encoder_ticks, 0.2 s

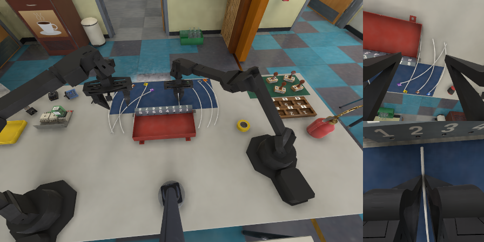R joints 36 47 54 8 87 44, 469 -133 28, -19 4 -98, 16 99 1, 2. L joints 51 15 72 0 94 50, 328 136 214, -2 1 -100, 2 100 1, 66. Camera -91 -16 654, 55 -13 -83, -23 -97 0
2461,2588,2657,2143,3033,2550,2,2629,2214,2872,2052,3122,2618,66

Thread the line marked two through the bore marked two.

2467,2583,2685,2144,3014,2552,0,2629,2214,2872,2052,3122,2618,66
